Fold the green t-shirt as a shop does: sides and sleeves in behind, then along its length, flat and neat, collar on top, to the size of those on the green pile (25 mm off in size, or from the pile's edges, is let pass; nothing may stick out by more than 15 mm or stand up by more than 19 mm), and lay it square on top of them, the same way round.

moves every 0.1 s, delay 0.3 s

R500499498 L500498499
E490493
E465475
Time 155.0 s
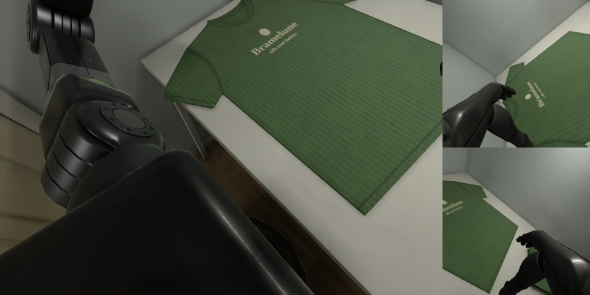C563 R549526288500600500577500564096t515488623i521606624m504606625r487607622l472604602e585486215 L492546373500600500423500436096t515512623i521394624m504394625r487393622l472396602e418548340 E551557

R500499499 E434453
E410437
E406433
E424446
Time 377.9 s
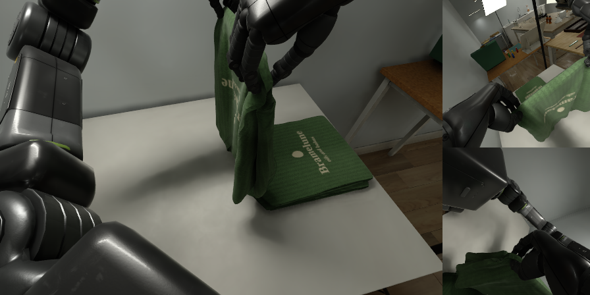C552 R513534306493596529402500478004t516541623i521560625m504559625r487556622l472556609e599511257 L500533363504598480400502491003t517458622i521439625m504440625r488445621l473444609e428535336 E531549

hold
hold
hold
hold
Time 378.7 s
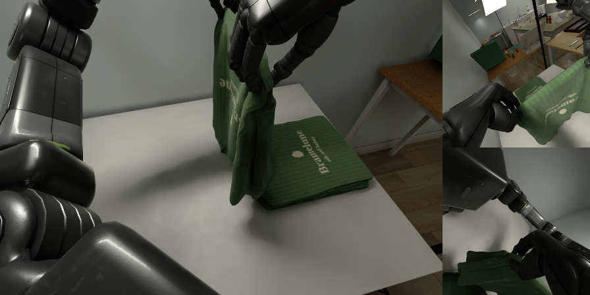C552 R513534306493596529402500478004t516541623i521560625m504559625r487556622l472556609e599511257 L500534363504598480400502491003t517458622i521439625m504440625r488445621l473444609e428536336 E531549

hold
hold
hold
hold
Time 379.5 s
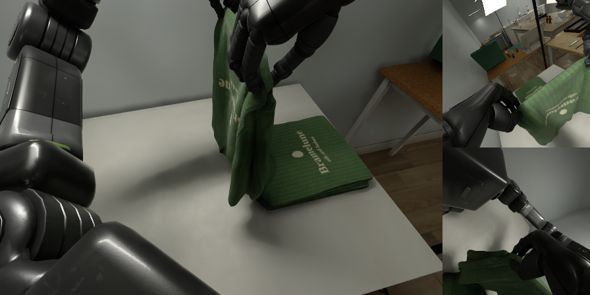C552 R513534306493596529402500478004t516541623i521560625m504559625r487556622l472556609e599511257 L500534363504598480400502491003t517458622i521439625m504440625r488445621l473444609e428536336 E531549

R493498505498505500500 L504497506504504501500
R491497507497507500500 L505497508504506501500
R489497509496508499500 L506497510505507501500
R488496510496509499500 L507497511505507501500
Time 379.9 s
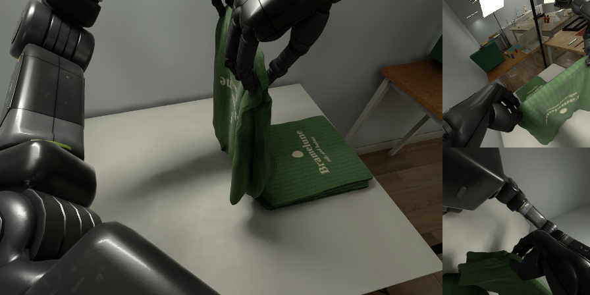C552 R512534307496596526401500483004t516541623i521560625m504559625r487556622l472556609e596510258 L501533365503599483400502495003t517458622i521439625m504440625r488445621l473444609e430535337 E531549

R487497510496509500500 L507496510506507500500
R487497510496509500500e482490505 L507496510506507500500
R488497510496509500500 L507496510505507500500
R488497511496509500500 L506497510505506500500
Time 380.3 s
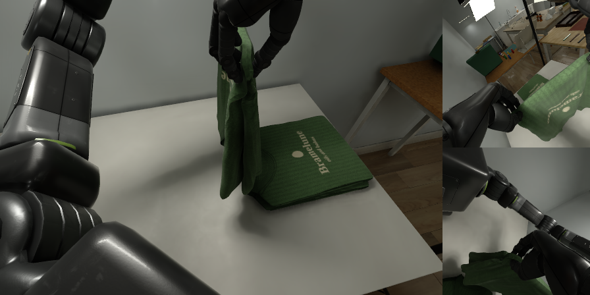C552 R507533312499598521400500495004t515541623i522560625m504559625r487556622l472556609e590507261 L504533370501599490400501505003t517458622i521439625m504441625r488445621l473444609e436532338 E531549

R488498511496509501500 L506498509505506500500
R488499512496509501500t503521491 L506498509505507500500
R488499512496509501500 L506498509505507500500
R488498512496509500500 L507498508506507499500
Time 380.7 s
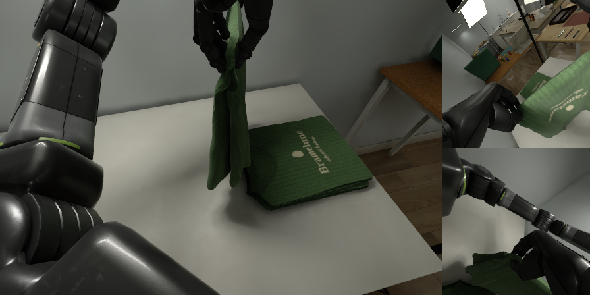C552 R502533317501599514400500507004t515541623i522560625m504559625r487556622l472556609e583504263 L506532375500600497401501514003t517458622i521439625m504441625r488445621l473444609e442530338 E531549

R488498512496509501500i499487495 L506498507506507499500
R488498512496509501500r500498500e479497506 L506498507505507499500
R488499513496509501500e479497505 L505499507505506499500
R490499511497508501500 L505499506504506499500
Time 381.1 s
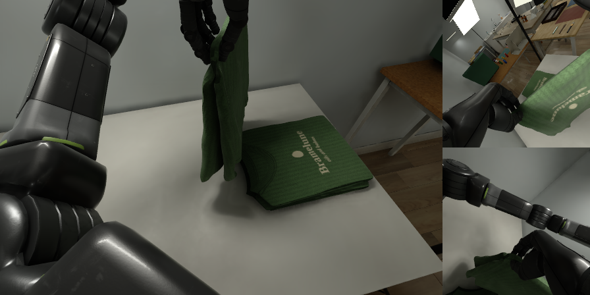C552 R496533322502600508402500520004t514541623i522560625m504559625r487556622l472556609e575503266 L509532380501600504403500524003t518458622i521439625m504441625r488445621l473444609e447528338 E531549

R492499509497507501500 L504498505503505499500
R494499507498505501500 L504498503503504499500
R496498504499504501500 L503498501
R498498501 L501498500501501500500
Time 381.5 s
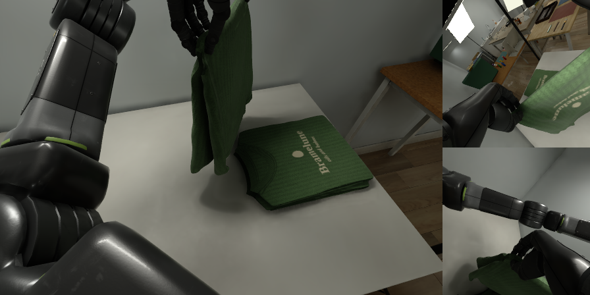C552 R492533327501600502405500531004t514541623i522559625m504559625r487555622l472556609e569503267 L510532383503600509405500532003t518458622i521439625m504441625r488445621l473444609e451526338 E531549

hold
hold
hold
hold
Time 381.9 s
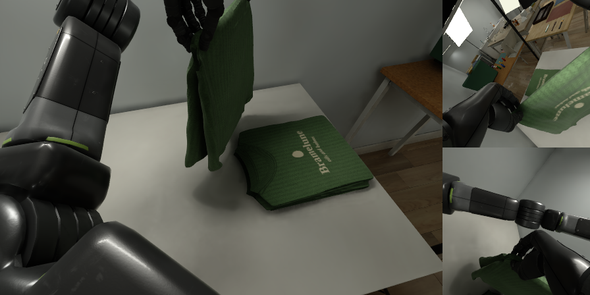C552 R491533329500600500406500534004t514541623i522559625m504559625r487555622l472556609e567503268 L511532384504599511406500534003t518458622i521439625m504441625r488445621l473444609e452525338 E531549

hold
hold
hold
B500501502
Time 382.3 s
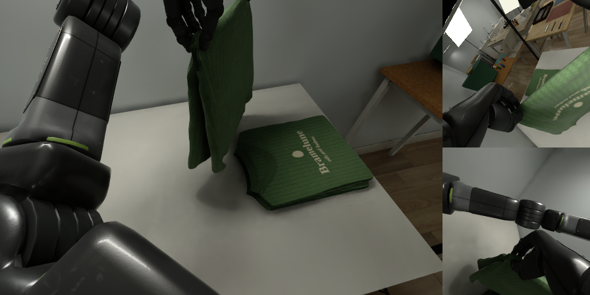C552 R491533329500600501406500534004t514541623i522559625m504559625r487555622l472556609e567503268 L511532384504599511406500534003t518458622i521439625m504441625r488445621l473444609e452525338 E531549

B499501504
B498501505
B498501505
B498502506
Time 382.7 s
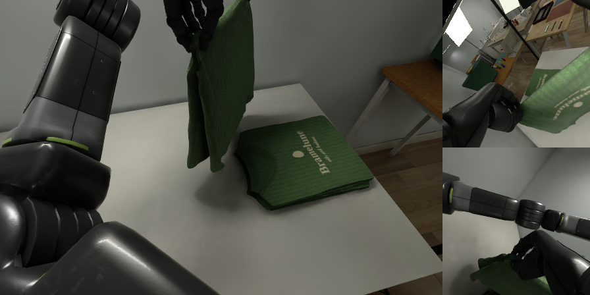C552 R491533328500600501406500534004t514541623i522559625m504559625r487555622l472556609e566503268 L511532384504599511406500534003t518458622i521439625m504441625r488445621l473444609e452525338 E531549

B498502507
B498502508
B498502509
B497503511
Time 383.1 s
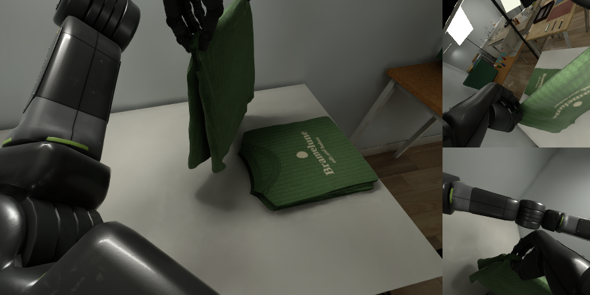C552 R491533328500600501406500534004t514541623i522559625m504559625r487555622l472556609e567503268 L511532384504599511406500534003t518458622i521439625m504441625r488445621l473444609e452525338 E531549

B496503512
B496503512
B496503513
B496503514
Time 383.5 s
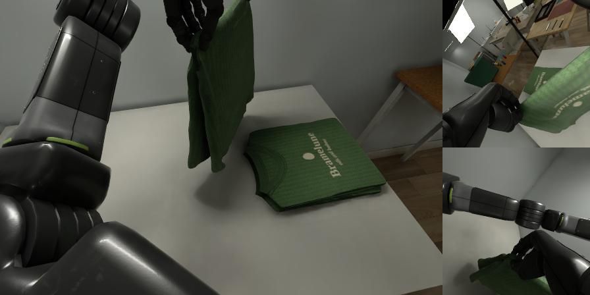C552 R491533328500600501406500534004t514541623i522559625m504559625r487555622l472556609e566503268 L511532384504599511406500534003t518458622i521439625m504441625r488445621l473444609e452525338 E531549

B496504515
B496504516
B495504517
B495504517
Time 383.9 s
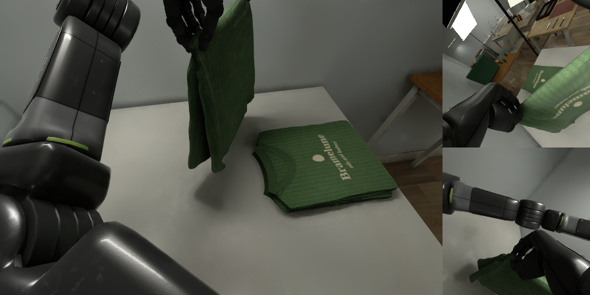C552 R491533328500600501406500534004t514541623i522559625m504559625r487555622l472556609e567503268 L511532384504599511406500534003t518458622i521439625m504441625r488445621l473444609e452525338 E531549

B495505518
R501498498500500500500 B494505519
B494505520
R500499498 B494505520
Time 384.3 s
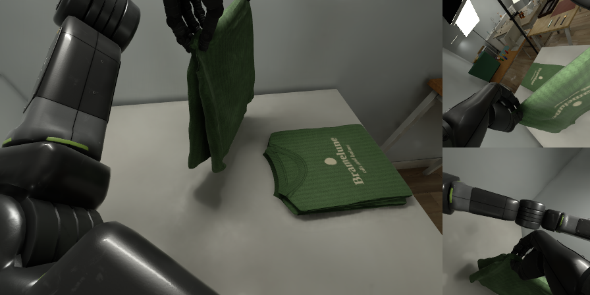C552 R491533328500600501406500534004t514541623i522560625m504559625r487555622l472556609e567503268 L511532384504599511406500534003t518458622i521439625m504441625r488445621l473444609e453525338 E531549

B494505521
B494505521
B494505522
B493505523
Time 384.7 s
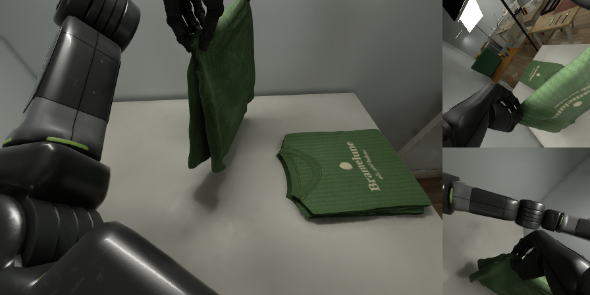C552 R491533329500600500406500534004t515541623i522560625m504559625r487555622l472556609e567503268 L511532384504599511406500534003t518458622i521439625m504441625r488445621l473444609e452525338 E531549

B493506523
B493506523
B493506524
B493506524
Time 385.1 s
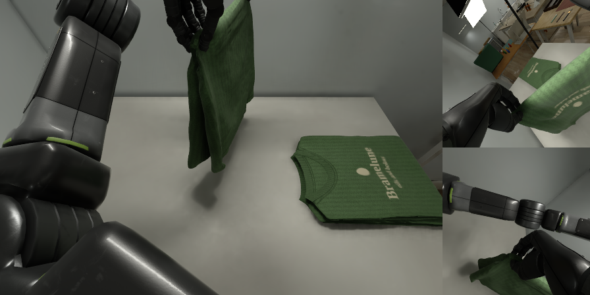C552 R491533329500600500406500534004t515541623i522560625m504559625r487555622l472556609e566503268 L511532384504599511406500534003t517458622i521439625m504441625r488445621l473444609e452525338 E531549

B493506524
B493506525
B492506525
B492506525
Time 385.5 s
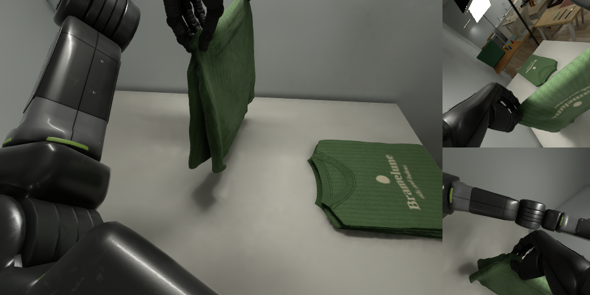C552 R491533329500600500406500534004t515541623i522560625m504559625r487555622l472556609e567503268 L511532384504599511406500534003t517458622i521439625m504441625r488445621l473444609e452525338 E531549

B492506525
B493506526
B493506526
B493506525
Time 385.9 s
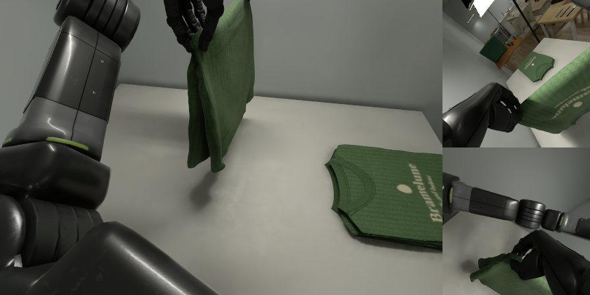C552 R491533329500600500406500534004t515541623i522560625m504559625r487555622l472556609e567503268 L511532384504599511406500534003t517458622i521439625m504441625r488445621l473444609e452525338 E531549

B493506525
B493506525
B492506525
B492506524
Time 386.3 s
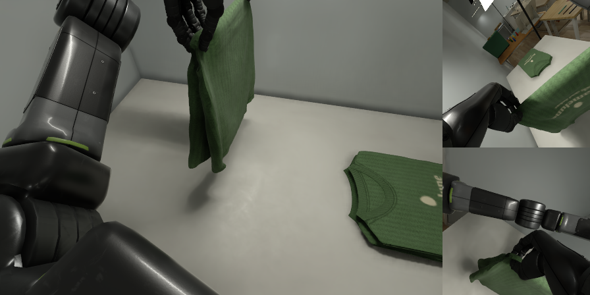C552 R491533329500600500406500534004t516541623i522560625m504559625r487555622l472556609e567503268 L511532384504599511406500534003t517458622i521439625m504441625r488445621l473444609e452525338 E531549

B493506524
B493506524
B493506524
B493506523
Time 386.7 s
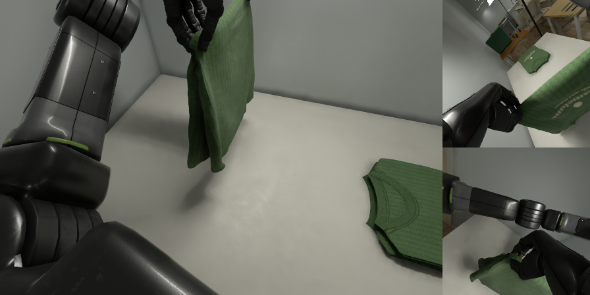C552 R491533329500600500406500534004t516541623i522560625m504559625r487555622l472556609e567503268 L511532384504599511406500534003t517458622i521439625m504441625r488445621l473444609e453525338 E531549

B494506523
B494505522
B494505522
B493505521
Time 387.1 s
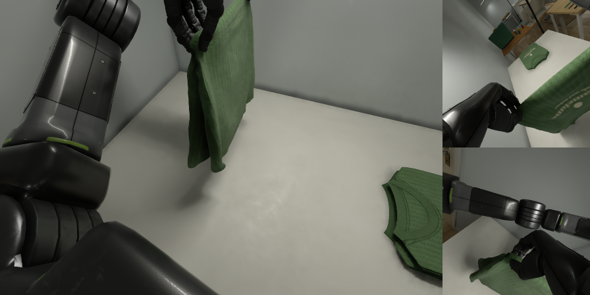C552 R491533329500600500406500534004t516541623i522560625m504559625r487555622l472556609e567503268 L511532384504599511406500534003t516458622i521439625m504441625r488445621l473444609e453525338 E531549

B494505521
B494505520
B494505519
B494505518
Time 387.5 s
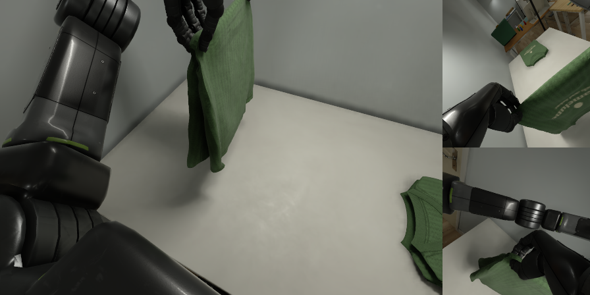C552 R491533329500600500406500534004t516541623i522560625m504559625r487555622l472556609e567503268 L511532384504599511406500534003t516458622i521439625m504440625r488445621l473444609e454525338 E531549

B495505518
B495504518
B495504517
B496504515
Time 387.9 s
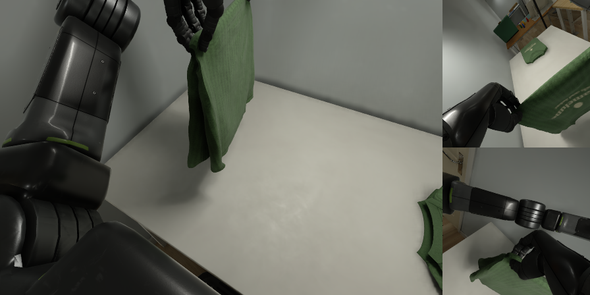C552 R491533329500600500406500534004t516541623i522560625m504559625r487555622l472556609e567503268 L511532384504599511406500534003t516458622i521439625m504440625r488445621l473444609e453525338 E531549

B496504514
B496503514
B496503513
B497503512
